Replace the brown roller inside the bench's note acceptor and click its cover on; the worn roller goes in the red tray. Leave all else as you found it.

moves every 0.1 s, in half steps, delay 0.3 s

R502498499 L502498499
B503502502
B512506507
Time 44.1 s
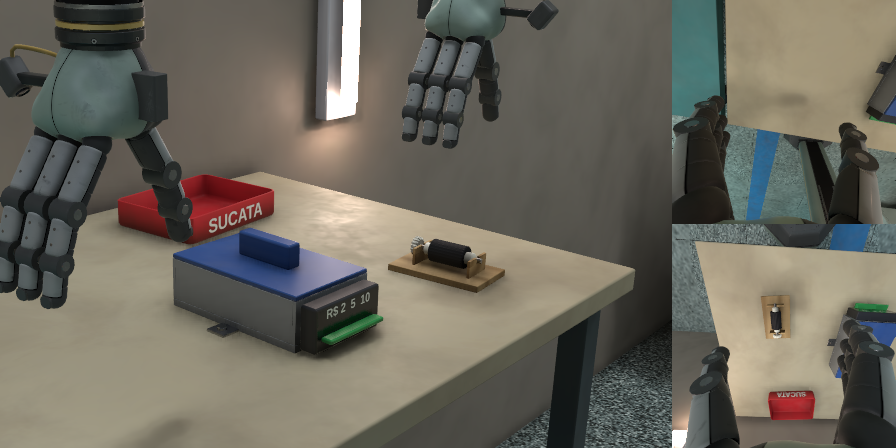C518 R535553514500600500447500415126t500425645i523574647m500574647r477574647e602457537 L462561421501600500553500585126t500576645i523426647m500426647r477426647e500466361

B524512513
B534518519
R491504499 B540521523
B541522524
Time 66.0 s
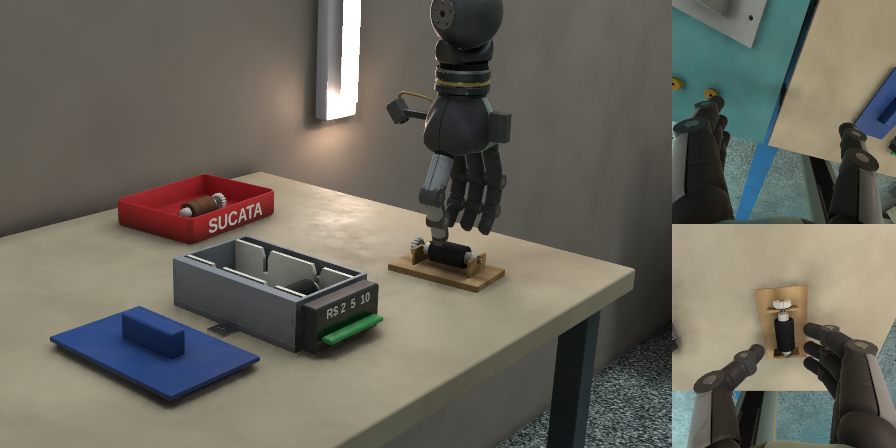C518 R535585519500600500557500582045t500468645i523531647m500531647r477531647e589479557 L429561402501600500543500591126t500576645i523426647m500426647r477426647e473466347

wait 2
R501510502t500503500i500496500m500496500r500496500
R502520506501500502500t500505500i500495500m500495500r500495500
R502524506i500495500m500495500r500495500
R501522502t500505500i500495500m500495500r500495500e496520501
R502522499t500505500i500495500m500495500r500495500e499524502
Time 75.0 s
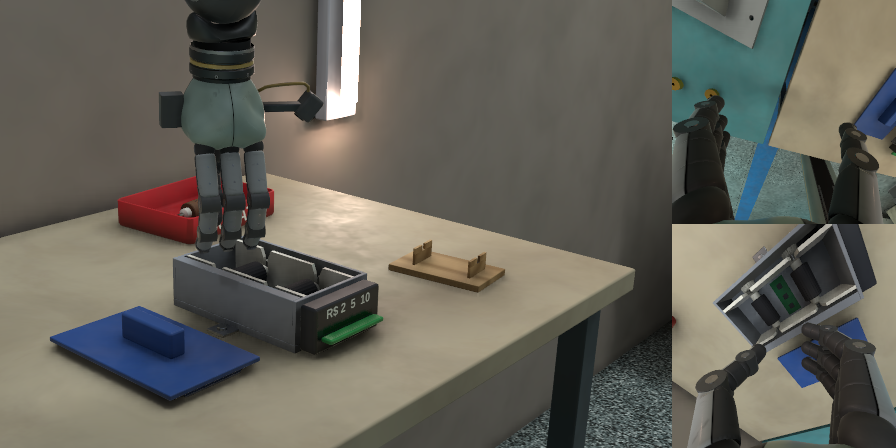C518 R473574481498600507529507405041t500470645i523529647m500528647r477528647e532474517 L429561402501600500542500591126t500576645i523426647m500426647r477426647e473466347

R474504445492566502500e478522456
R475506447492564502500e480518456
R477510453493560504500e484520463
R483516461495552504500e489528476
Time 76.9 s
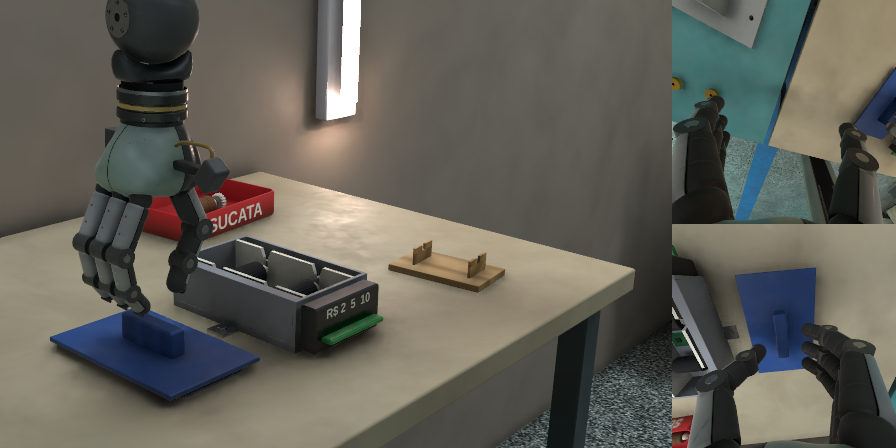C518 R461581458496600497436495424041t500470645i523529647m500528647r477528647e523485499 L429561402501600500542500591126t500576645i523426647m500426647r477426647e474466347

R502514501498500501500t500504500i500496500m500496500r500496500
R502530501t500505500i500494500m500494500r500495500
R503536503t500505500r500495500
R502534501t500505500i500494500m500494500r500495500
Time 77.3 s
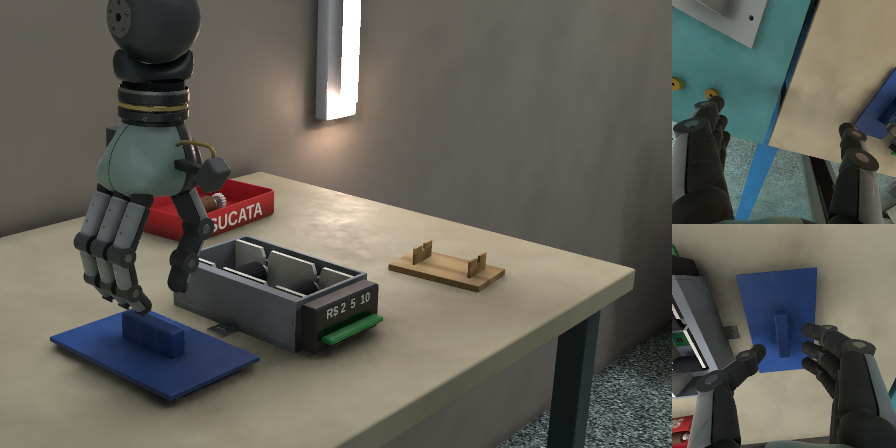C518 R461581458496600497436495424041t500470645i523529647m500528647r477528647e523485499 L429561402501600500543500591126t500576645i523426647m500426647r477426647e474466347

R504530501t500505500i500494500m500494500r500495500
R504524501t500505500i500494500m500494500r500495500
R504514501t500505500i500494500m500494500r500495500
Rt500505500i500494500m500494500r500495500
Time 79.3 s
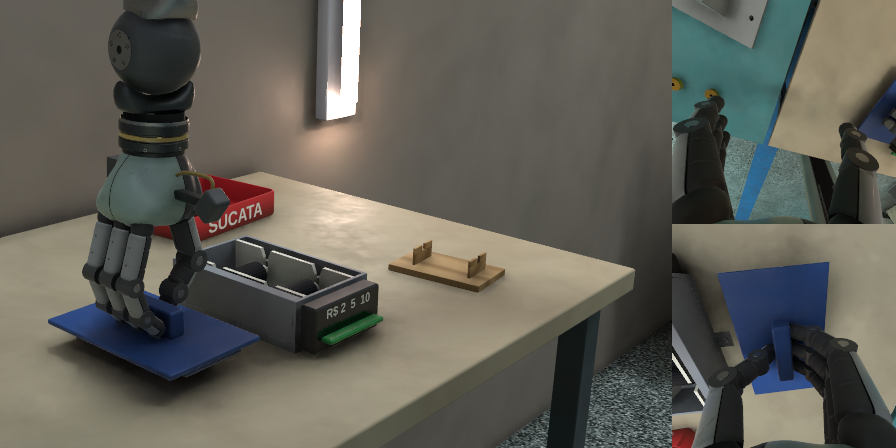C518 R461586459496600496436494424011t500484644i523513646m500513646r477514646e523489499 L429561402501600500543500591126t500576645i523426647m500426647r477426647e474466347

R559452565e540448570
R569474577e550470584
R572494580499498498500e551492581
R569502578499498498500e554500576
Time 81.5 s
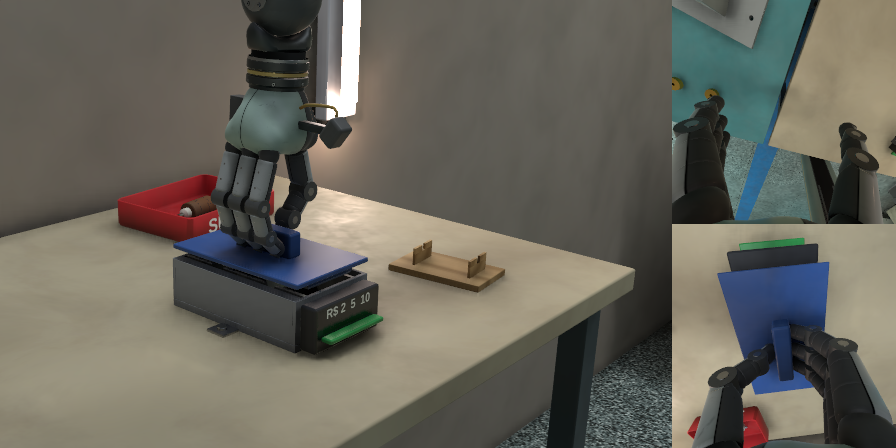C518 R485579487496600494436493424011t500484644i523513646m500513646r477514646e544478532 L429561402501600500543500591126t500576645i523426647m500426647r477426647e473466347

R504514499
R504520501
R504526501
R504530501
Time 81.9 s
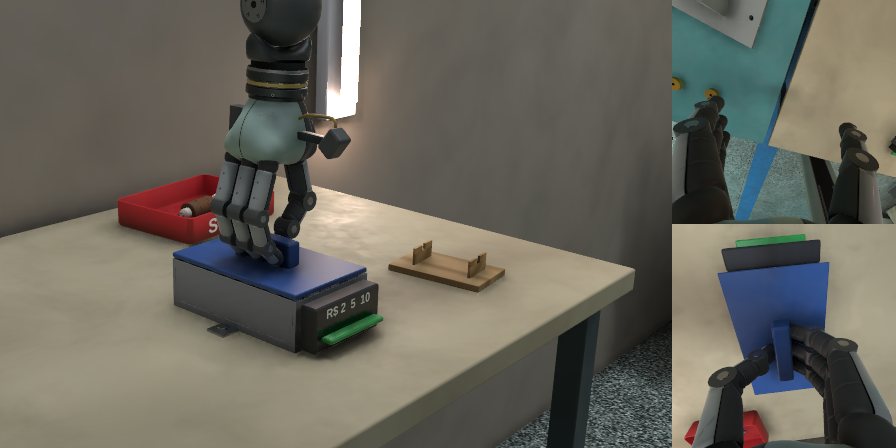C518 R485581487495600494435493424011t500484644i523513646m500513646r477514646e543480532 L429561402501600500543500591126t500576645i523426647m500426647r477426647e473466347

R502530501
hold
R502520501
R502510501
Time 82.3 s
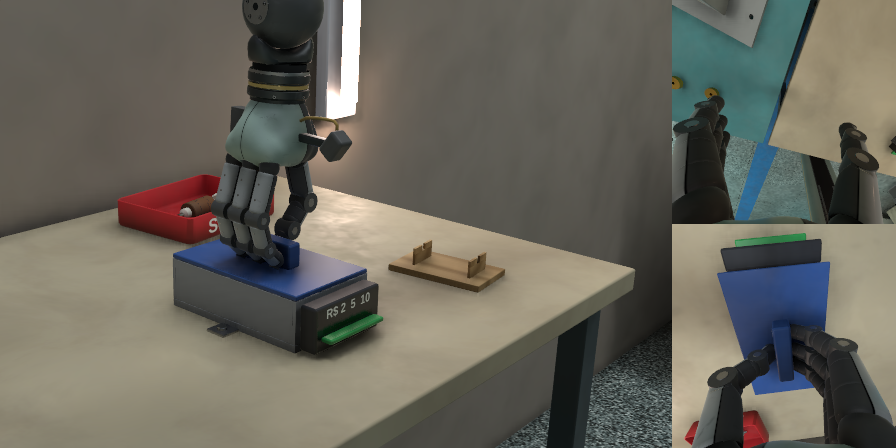C518 R485582487495600495435493424011t500485643i523513646m500513646r477514646e543480532 L429561402501600500543500591126t500576645i523426647m500426647r477426647e473466348

R502502501
R504496501
R504494501
hold
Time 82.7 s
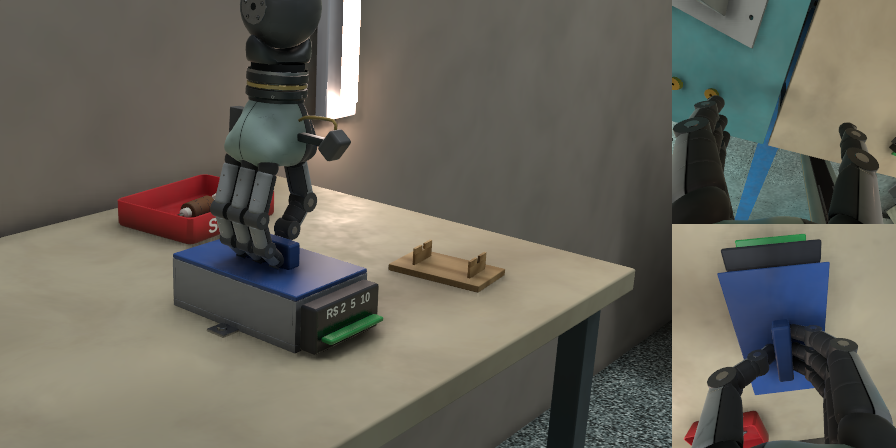C518 R485581487496600495436493424011t500484643i523513646m500513646r477514646e543480532 L429561402501600500542500591126t500576645i523426647m500426647r477426647e473466348

hold
hold
R502498501t500527485i500484493m500484493r500485493
Rt500510496i500494498m500494498r500495498
Rt500499500i500501500m500501500r500501500
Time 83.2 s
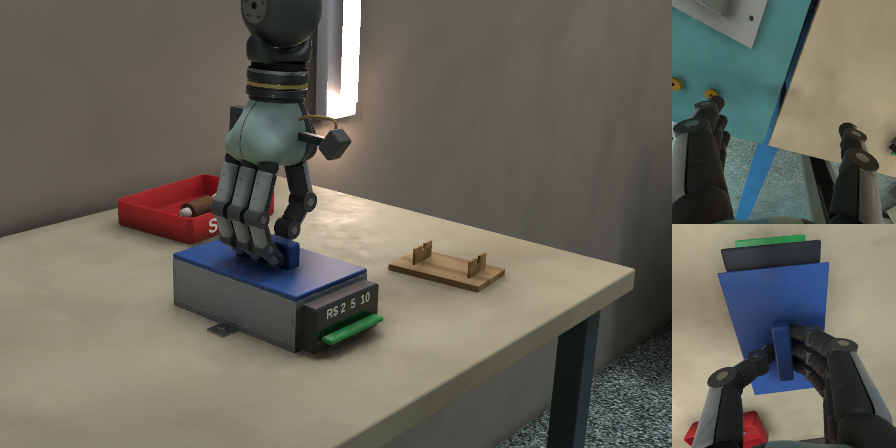C518 R485581487495600494436493424011t500484643i523513646m500513646r477514646e543480532 L429561402501600500542500591126t500576645i523426647m500426647r477426647e474466347

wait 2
Rt500500499i500500499m500500499r500501500
Rt500498500i500502500m500502500r500502500
Rt500492500i500509500m500509500r500508500
R502496499t500486501i500513500m500514500r500511500
R504492499t500481501i500514500m500513500r500513500
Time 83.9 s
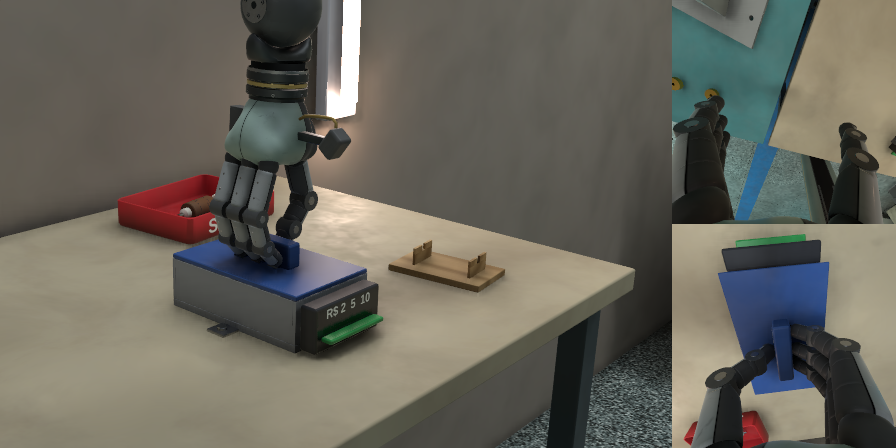C518 R485581487496600494436493424016t500482644i523515646m500516646r477516646e543480532 L429561402501600500543500591126t500576645i523426647m500426647r477426647e473466347

R504478499t500484501i500512500m500512500r500512500
R502460499t500487500i500511500m500511500r500512500
R502438499t500494500e505460496
R501420498t500498500i500505500
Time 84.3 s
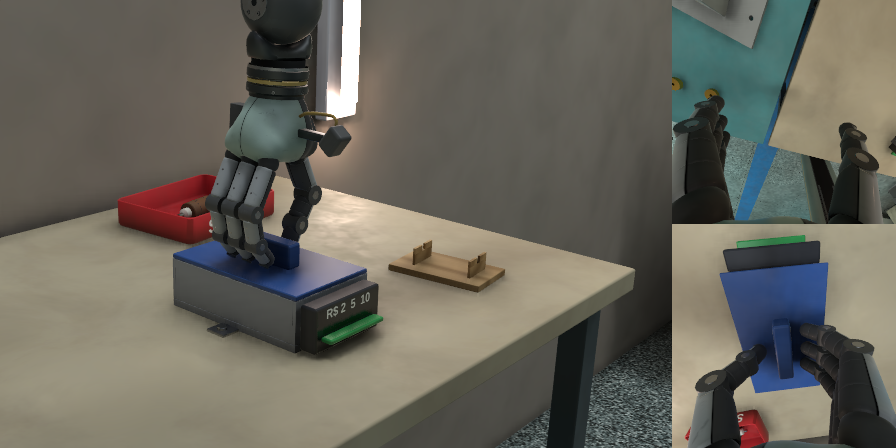C518 R486580487496600494436493424043t500468645i523529647m500529647r477528647e543480532 L429561402501600500543500591126t500576645i523426647m500426647r477426647e473466347

R497412490
R496418485e499448482
R496436487e497444476
R497460490e497464480
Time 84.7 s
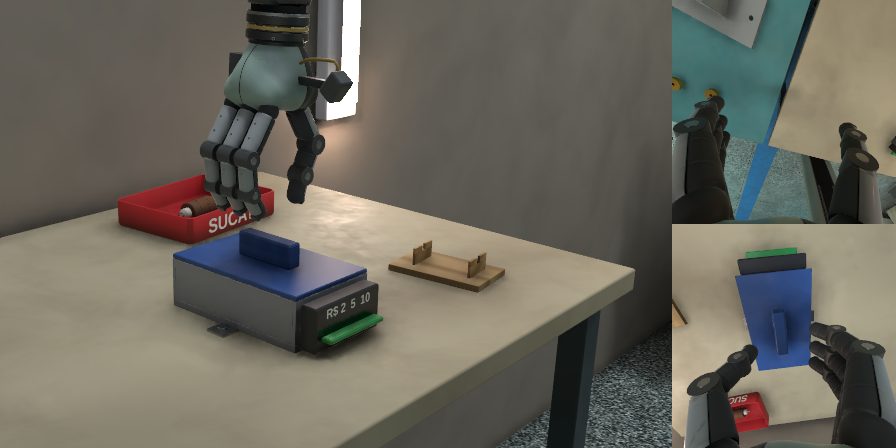C518 R485566486495600494436493424060t500460645i523537647m500538646r477537647e545472532 L429561402501600500543500591126t500576645i523426647m500426647r477426647e474466347

R499480496
hold
hold
hold
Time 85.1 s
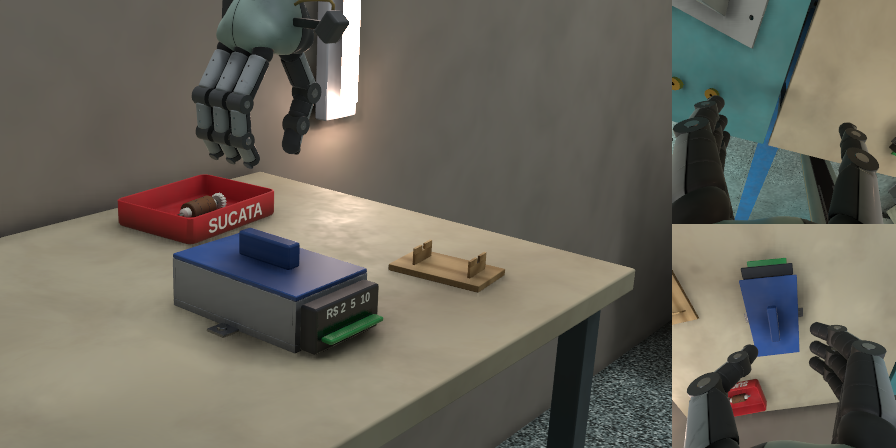C518 R484554483495600495436493424060t500460645i523538647m500538646r477538647e546462529 L429561402501600500542500591126t500576645i523426647m500426647r477426647e473466347

hold
R504498499
hold
hold
hold
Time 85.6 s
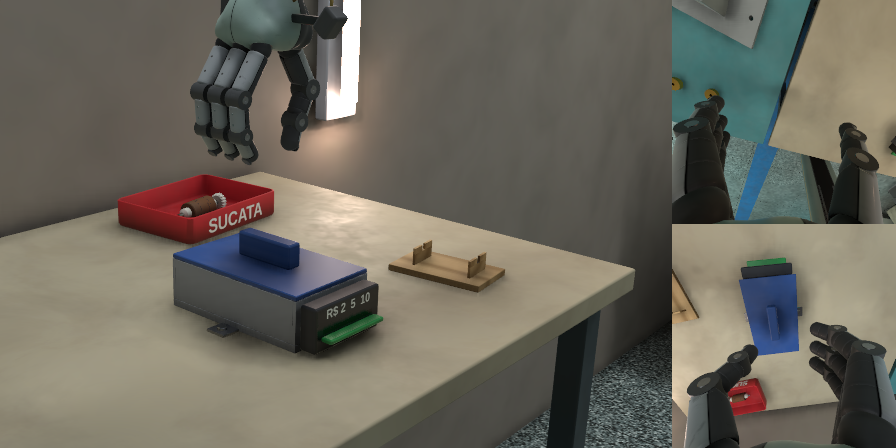C518 R484554484496600494436493424060t500460645i523538647m500538646r477538647e546461529 L429561402501600500543500591126t500576645i523426647m500426647r477426647e473466347

hold
hold
hold
hold
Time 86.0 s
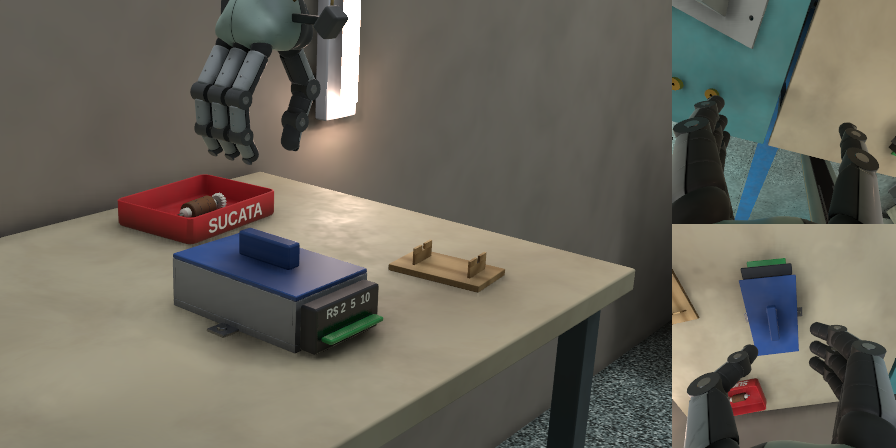C518 R484553483496600494436493424060t500460645i523538647m500538646r477538647e546461529 L429561402501600500543500591126t500576645i523426647m500426647r477426647e473466347

hold
hold
hold
hold
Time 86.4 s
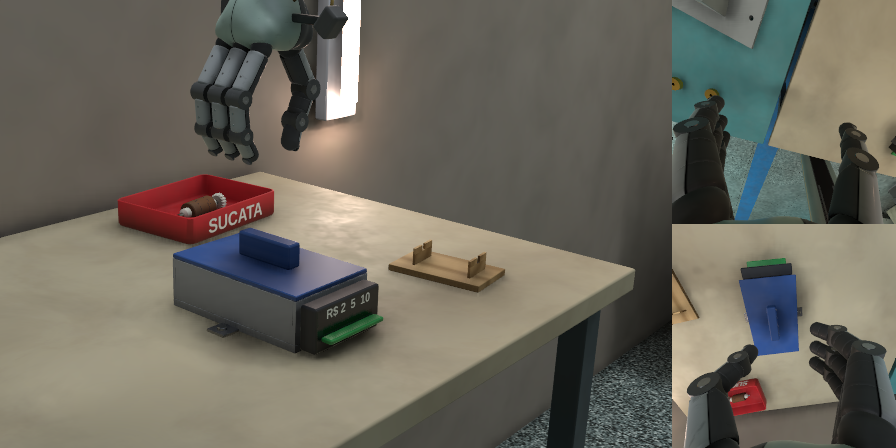C518 R484553483496600494436493424060t500460645i523538647m500538646r477538647e546461529 L429561402501600500543500591126t500576645i523426647m500426647r477426647e473466347

done
